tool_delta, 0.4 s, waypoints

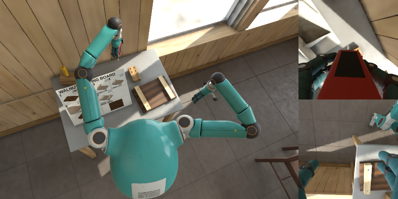R 445 1124 493, 0 100 0, -88 0 -47, 110, tips 0 -64 146, 12 63 146, -12 63 147. L -98 1041 738, 1 100 0, 21 -1 98, 35, tips 0 27 145, 12 -26 146, -12 -26 146. Base. Camera 1359, 9 92 38, 100 -9 0

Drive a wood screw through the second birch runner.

R500500500500500500499t500500500i500500501m500500500 L419518539499499497485t500468486i500526491m500526491 B500500500
